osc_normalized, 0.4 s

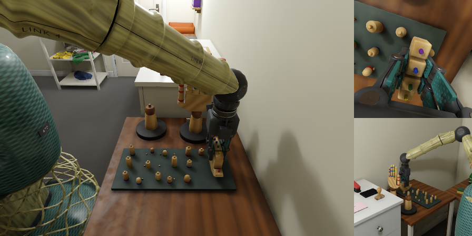R 814 -107 74, 0 0 -100, 100 0 0, 25. Base. Camera 674 -525 506, 2 81 -58, 100 -1 2

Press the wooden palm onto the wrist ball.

[-0.015, 0.002, 0.076, 0.000, 0.000, 0.000, 1.00, 0.000, 0.000, 0.000]
